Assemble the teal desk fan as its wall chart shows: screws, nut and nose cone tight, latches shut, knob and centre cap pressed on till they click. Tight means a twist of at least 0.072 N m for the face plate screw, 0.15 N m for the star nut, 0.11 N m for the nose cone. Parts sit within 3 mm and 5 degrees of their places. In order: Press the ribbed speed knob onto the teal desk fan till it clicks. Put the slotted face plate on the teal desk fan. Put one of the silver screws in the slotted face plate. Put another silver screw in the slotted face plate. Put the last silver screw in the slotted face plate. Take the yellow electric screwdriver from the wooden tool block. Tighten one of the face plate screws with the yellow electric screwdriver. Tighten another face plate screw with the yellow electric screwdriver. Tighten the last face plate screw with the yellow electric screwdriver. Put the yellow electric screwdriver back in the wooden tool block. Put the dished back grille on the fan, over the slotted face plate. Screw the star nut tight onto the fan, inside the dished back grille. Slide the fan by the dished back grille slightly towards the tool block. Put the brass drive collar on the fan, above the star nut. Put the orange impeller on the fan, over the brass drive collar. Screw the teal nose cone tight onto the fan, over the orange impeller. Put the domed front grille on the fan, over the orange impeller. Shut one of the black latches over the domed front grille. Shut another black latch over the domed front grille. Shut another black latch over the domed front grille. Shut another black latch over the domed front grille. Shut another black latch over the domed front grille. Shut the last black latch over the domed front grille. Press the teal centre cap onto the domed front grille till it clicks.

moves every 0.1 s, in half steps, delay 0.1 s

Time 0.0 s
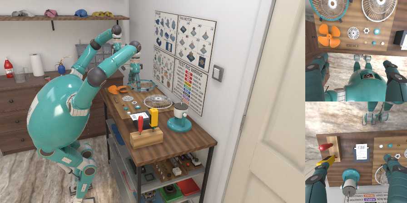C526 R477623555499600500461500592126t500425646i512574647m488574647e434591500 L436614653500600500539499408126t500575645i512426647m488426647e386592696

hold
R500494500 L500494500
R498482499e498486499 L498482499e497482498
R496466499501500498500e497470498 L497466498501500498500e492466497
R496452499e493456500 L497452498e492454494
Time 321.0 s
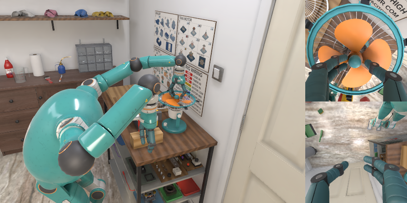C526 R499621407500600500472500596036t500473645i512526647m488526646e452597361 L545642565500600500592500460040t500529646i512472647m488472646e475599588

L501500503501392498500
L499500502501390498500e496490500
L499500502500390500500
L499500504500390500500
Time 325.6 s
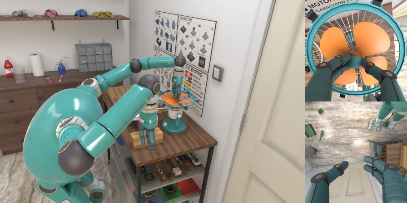C526 R499622407500600500472500596036t500473645i512526647m488526646e452597361 L544642564501600500487500401022t500519645i512480647m488480646e476602589

L498500499499610502500e502502501
Re504506500 L498500499499612502500
L497500501500612500500
L499500502500610500500
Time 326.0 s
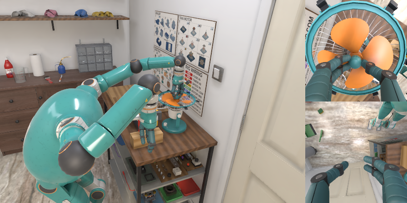C526 R499622407500600500472500596036t500473645i512526647m488526646e452598361 L543643564500600500419500442022t500519645i512480647m488480646e476603590

L499500502499610502500
L500500500499612502500
L500500500500586500500
L500500500500542500500
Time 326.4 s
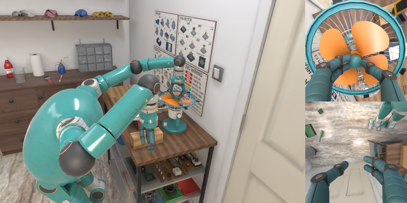C526 R499622407500600500472500596036t500473645i512526647m488526646e452598361 L543643565501600500401501513022t500519645i512480646m488481646e476605591

hold
hold
L500496500t500490497i500508498m500507498e501490498
L500494500t500497499i500503499m500503499
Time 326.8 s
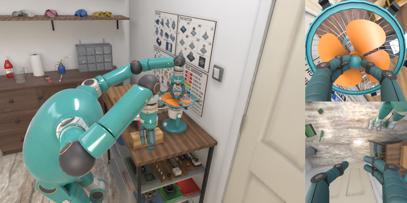C526 R499622407500600500472500596036t500473645i512526647m488526646e452598361 L543642565500600500402500518022t500519645i512480647m488481646e476604590

Lt500501500i500499500m500499500
Lt500502500i500498500m500498500
Lt500503500i500497500m500497500
Lt500503500i500496500m500496500
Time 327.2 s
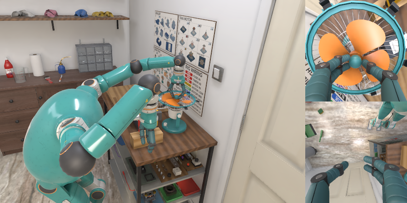C526 R499621407500600500472500596036t500473645i512526647m488526646e452598361 L543642565501600500402501517027t500522646i512477647m488478647e476604590

Lt500507500i500494500m500493500
L500500500
Li500497500m500497500
hold
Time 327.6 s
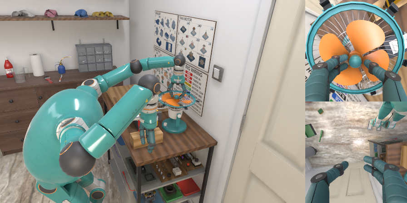C526 R499622407500600500472500596036t500473645i512526647m488526646e452598361 L543642565500600500402501517040t500529646i512472647m488472647e476604590

hold
L500500500500494500500
L501500498500456500500
L501500498500414500500
L501500498500394500500
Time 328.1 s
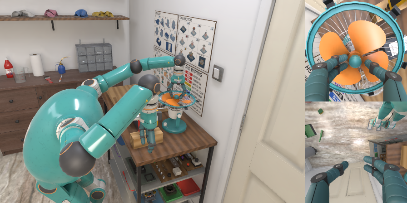C526 R499622407500600500472500596036t500473645i512526647m488526646e452598361 L543642565500600500400500495040t500529646i512472647m488472647e476603590

L501500498501390498500
L501500498501390498500
L503500499500390500500
L503500499500390500500e500490494
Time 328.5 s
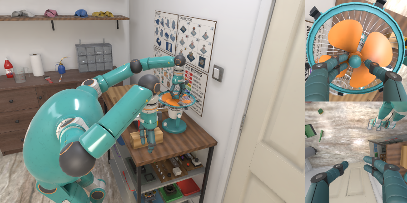C526 R499622407500600500472500596036t500473645i512526647m488526646e452598361 L544642564500600500435500424040t500529646i512472647m488472647e476603589

L503500499501390498500
L503498499501390498500
L502504501500390500500
L502500501501390498500
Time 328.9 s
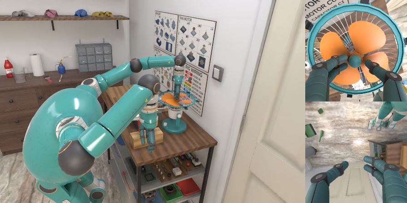C526 R499622407500600500472500596036t500473645i512526647m488526646e452597361 L544642564500600500510500400040t500529646i512472647m488472647e476601589

L502500501501388498500
L501498503501388498500e498488495
L501500503501390498500
L501500503501390498500
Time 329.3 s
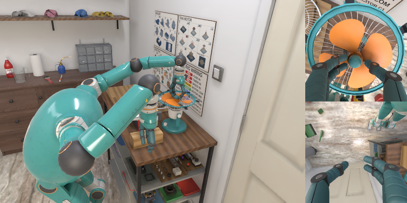C526 R499622407500600500472500596036t500473645i512526647m488526646e452597361 L545642565500600501580500440040t500529646i512472647m488472647e475600588

L501498503498390499500
L501500503498390499500
L499500502501390498500
L499500502501390498500e496488499
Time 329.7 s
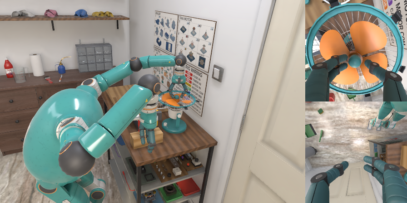C526 R499622407500600500472500596036t500473645i512526647m488526646e452597361 L545642565500600500599500516040t500529646i512472647m488472647e475599588

L499500502500390500500
L499500504500390500500
L497498501501390498500
L497500501501390498500
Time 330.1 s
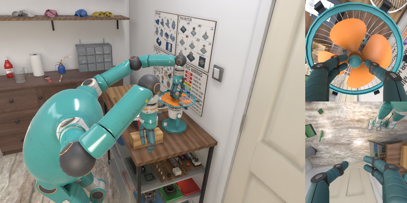C526 R499621407500600500472500596036t500473645i512526647m488526646e453598361 L544642565500600500556500583040t500529646i512472647m488472647e474597588

L497500501501390498500
L498500499498390499500e494486498
L498500499498390499500
L498500499501390498500
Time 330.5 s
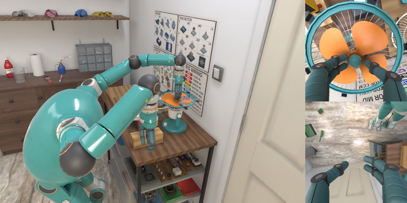C526 R499621407500600500472500596036t500473645i512526647m488526646e452597361 L544642565500600500478500598040t500529646i512472647m488472647e473594588

L498502499501398498500t500496500i500504500m500504500
L498500499500436500500t500496499i500503499m500503499
L498502499500476500500t500497500i500504500m500503500
Lt500496499i500504499m500503499
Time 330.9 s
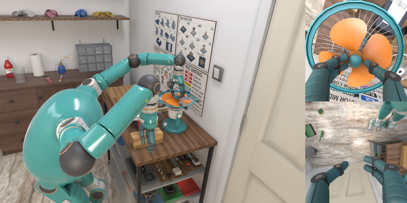C526 R499622407500600500472500596036t500473645i512526647m488526646e452598361 L543642565500600500427500569034t500526645i512474647m488475646e473593587

L500502500t500492498i500507499m500506499
Lt500500501i500501500m500501500
Lt500497501i500504501m500503501
Lt500502501i500499501m500503501
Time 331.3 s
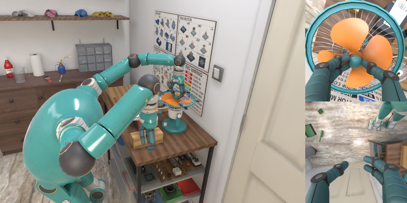C526 R499622407500600500472500596036t500473645i512526647m488526646e452598361 L543642565501600501427500569027t500522646i512478647m488478646e473593588

Li500499500m500504500
Lm500505500
Lt500494499i500505499m500503499
Lt500489497i500509498m500506498
Lt500487496i500511497m500508497
Lt500491497i500508498m500507498
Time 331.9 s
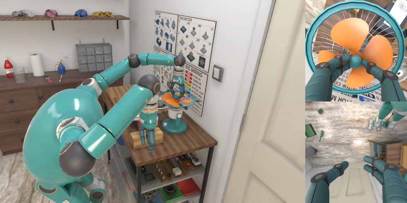C526 R499622407500600500472500596036t500473645i512526647m488526646e452598361 L544642565501600501427500569024t500521645i512480647m488480647e473593588

L500500500499524502500t500491497m500507498
L502500501499566502500
L502500501500598500500
L502500501500608500500t500490497i500509498m500507498
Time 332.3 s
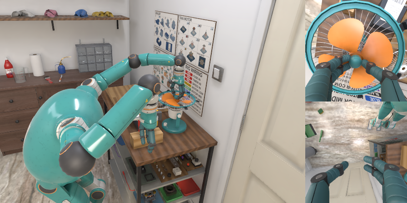C526 R499622407500600500472500596036t500473645i512526647m488526646e452598361 L544642565500600500452500588023t500520645i512480647m488481646e473595588

L502500501499612502500t500489496i500510497m500508497
L502500501501612503500t500488496i500511497m500509497
L502500501500610500500t500487496m500510497
L503500499500610500500t500487495i500511496e503502499
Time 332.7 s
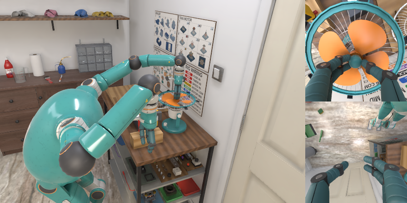C526 R499622407500600500472500596036t500473645i512526647m488526646e452598361 L544642565500600500531500595023t500520645i512480647m488481646e474597588

L503500499500610500500
L503500499500610500500
L503500499499612502500
L501500498502610501500
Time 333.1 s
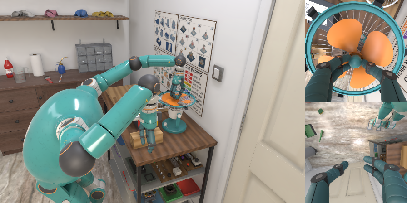C526 R499622407500600500472500596036t500473645i512526647m488526646e452598361 L544642565500600500591500542022t500520645i512480647m488481646e475598588

L501500498500610500500
L501500498499610502500
L501500498499612502500
L501500498500612500500
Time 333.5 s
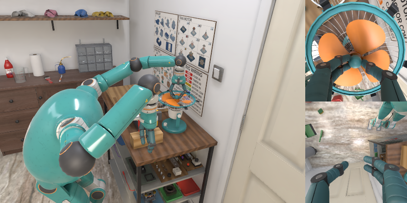C526 R499622407500600500472500596036t500473645i512526647m488526646e452598361 L544642565500600500593500463022t500519645i512480647m488481647e476600588

L499500497500612500500e499500502
L499500497500610500500
L498500499500610500500
L498500499499612502500
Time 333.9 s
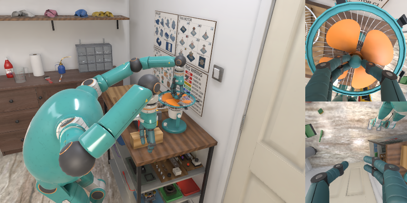C526 R499621407500600500472500596036t500473645i512526647m488526646e452598361 L544642564500600500537500407022t500519645i512480647m488481647e475601589

L498500499499612502500
L500500500499610502500
L500500500500612500500
L500500500500610500500
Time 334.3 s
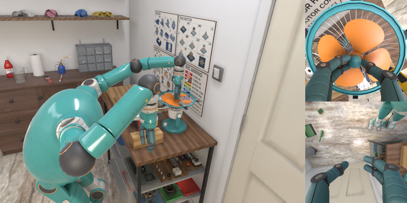C526 R499622407500600500472500596036t500473645i512526647m488526646e452598361 L544642564500600500457500410022t500520645i512480646m488481647e476603590

L500500500500610500500
L500500500499610502500e500498500
L500500500499612502500
L500500500500612500500
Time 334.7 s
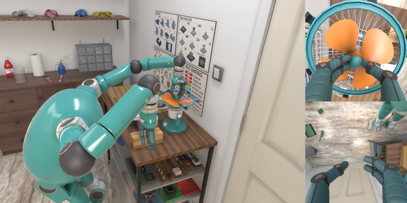C526 R499621407500600500472500596036t500473645i512526647m488526646e452597361 L543642565500600500405500469022t500520645i512480646m488481647e476603590

L500500500500588500500
L500500500500544500500
Lt500490497i500510497m500508497
Lt500491497i500509497m500507497
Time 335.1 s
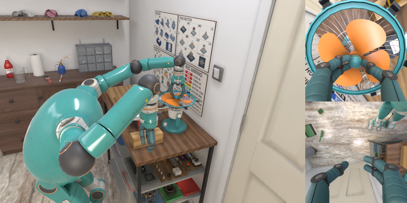C526 R499622407500600500472500596036t500473645i512526647m488526646e452597361 L543643565501600500402501518022t500520645i512480646m488481647e476604591

Lt500492498m500506498
Lt500496499i500504499m500503499
L501496498t500499500i500500501m500500501
Lt500501500i500498500m500499500
L500496500t500502500i500497500m500497500
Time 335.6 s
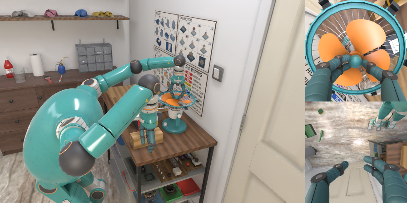C526 R499622407500600500472500596036t500473645i512526647m488526646e452597361 L543642565500600500402500518025t500522646i512479647m488480647e476604590

Lt500503499i500496499m500496499
Lt500507500i500494500m500492500
Lt500506500m500494500
hold
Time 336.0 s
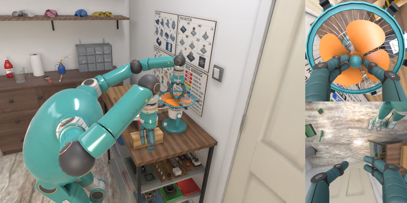C526 R499622407500600500472500596036t500473645i512526647m488526646e452597361 L543642565501600500402501518037t500527646i512474647m488473647e476604590

hold
hold
L500500500500478500500
L499500497500436500500
L499500497500406500500
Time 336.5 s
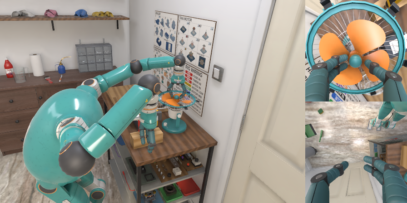C526 R499622407500600500472500596036t500473645i512526647m488526646e452597361 L543642565500600500400500506040t500529646i512472647m488472647e476604590

L501500498500396500500
L503500499501394498500
L501500498501394498500
Re498500499 L501500498501394498500e497488497
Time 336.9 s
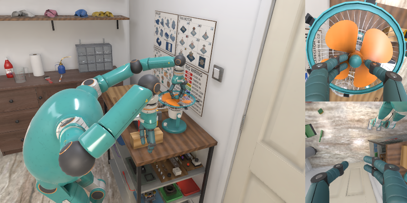C526 R499622407500600500472500596036t500473645i512526647m488526646e452597361 L544642564500600500424501435040t500529646i512472647m488472647e476603590

L503500499500394500500
L503500499500394500500
L503500499501396498500
L502500501501394498500
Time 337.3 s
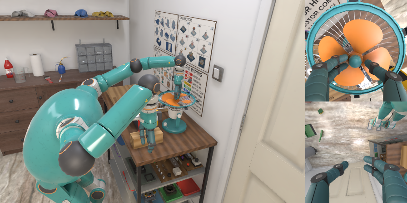C526 R499622407500600500472500596036t500473645i512526647m488526646e452597361 L544642564500600500491500400040t500529646i512472647m488472647e476601589

L502500501501394498500
L502500501501394498500
L502500501498396499500
L502500501498394499500e498486495
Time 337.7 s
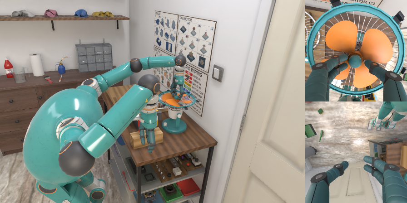C526 R499622407500600500472500596036t500473645i512526647m488526646e452597361 L544642564500600501564500423040t500529646i512472647m488472647e476601588

L501500503501394498500
L501498503501396498500
L501498503501396498500
L499502502500418500500t500497499i500502499m500502499
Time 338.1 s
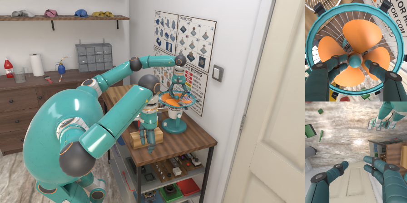C526 R499621407500600500472500596036t500473645i512526647m488526646e452598361 L545642565501600500599499490040t500529646i512472647m488472647e475598588

L499504502500458500500t500488497i500509498m500509498
Lt500497499i500502499m500502499
L500502500t500488497i500510498m500510498
Lt500488496i500511497m500511497
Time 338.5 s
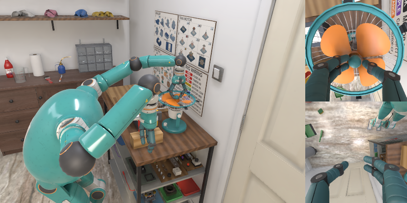C526 R499622407500600500472500596036t500473645i512526647m488526646e452598361 L545642565500600500598500518029t500522644i512477645m488476646e475598588

Lt500480492i500516495m500517495
L500500500500506500500t500478490i500519494m500519494
L500500500500538500500
L501500498499574502500t500477490i500520493m500520493
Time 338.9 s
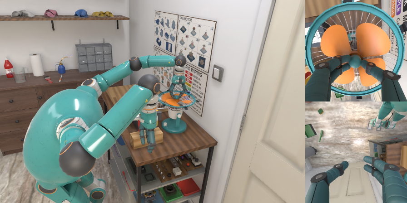C526 R499622407500600500472500596036t500473645i512526647m488526646e452598361 L545642565501600500599499513021t500518643i512480645m488480645e475599588

L501502498499592502500
L501502498499594502500
L499502497500596500500
L499502497500594500500
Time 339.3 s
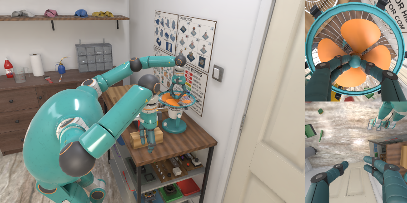C526 R499622407500600500472500596036t500473645i512526647m488526646e452598361 L544642564500600500586500449021t500518643i512480646m488480646e475600589

L498502499499594502500
L498502499501596503500
L500502500502596501500
L500502500500590500500e499500502
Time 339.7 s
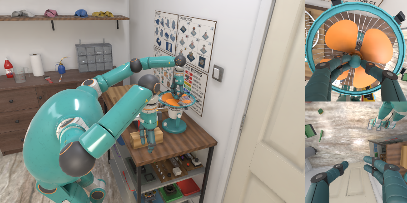C526 R499622407500600500472500596036t500473645i512526647m488526646e452598361 L544642564500600500533500406021t500518643i512480646m488480646e476602589

L500502500499556502500
hold
hold
hold
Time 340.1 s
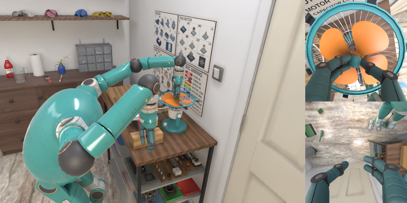C526 R499622407500600500472500596036t500473645i512526647m488526646e452597361 L544642564500600500500500400021t500518643i512480646m488480646e476602589

L500502500500514500500
L500502500500526500500
L500502500502530501500
L500502500502530501500
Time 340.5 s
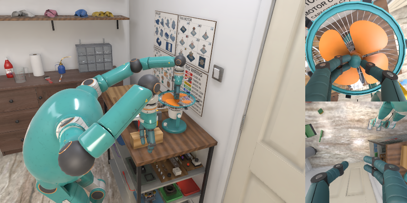C526 R499622407500600500472500596036t500473645i512526647m488526646e452597361 L544642564500600500488500401021t500518643i512480646m488480646e476602589

L500502500500532500500
L500502500500532500500
L500502500500530500500
L500502500500530500500
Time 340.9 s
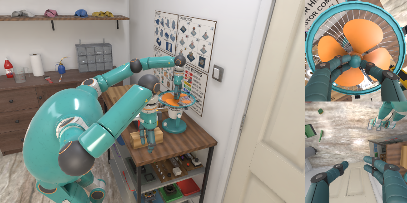C526 R499622407500600500472500596036t500473645i512526647m488526646e452597361 L544642564500600500465500406021t500518643i512480646m488480646e476602590

L500502500500532500500
L500502500502532501500
L500502500502530501500
L500502500500530500500
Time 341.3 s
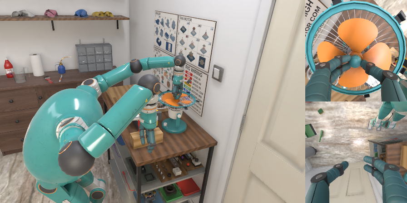C526 R499622407500600500472500596036t500473645i512526647m488526646e452597361 L543642564500600500445500417021t500518643i512480646m488480646e476603590

L500502500500532500500
L502502501500530500500
L502502501500522500500
L500502500500516500500
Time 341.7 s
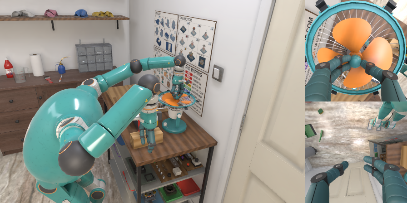C526 R499622407500600500472500596036t500473645i512526647m488526646e452597361 L543642564500600500428500430021t500518643i512480646m488480646e476603590

L500502500500512500500
L502500501500496500500
hold
hold
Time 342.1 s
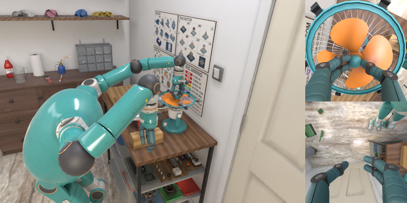C526 R499622407500600500472500596036t500473645i512526647m488526646e452597361 L543642565500600500426500432021t500518643i512480646m488480646e476603590

hold
hold
L500502500500508500500
L500502500500514500500
L500502500500510500500
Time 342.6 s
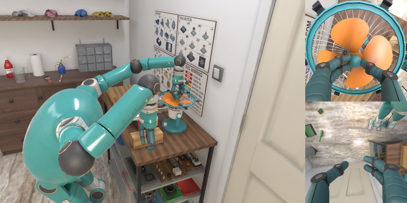C526 R499622407500600500472500596036t500473645i512526647m488526646e452597361 L543642565500600499424499435021t500518643i512480646m488480646e476603590

hold
hold
L500500500500498500500t500489496i500510497m500511497
L500500500500496500500t500501500i500501500m500501500
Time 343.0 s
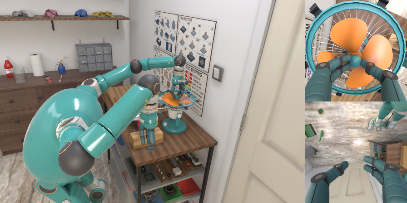C526 R499622407500600500472500596036t500473645i512526647m488526646e452597361 L543642565500600499423499436021t500518644i512480646m488480646e476603590

L500500500501496498500t500501500i500499500m500499500
L500498500t500502500i500497500m500497500
L500488500t500503500i500497500m500496500
L500478500t500505500i500495500m500495500
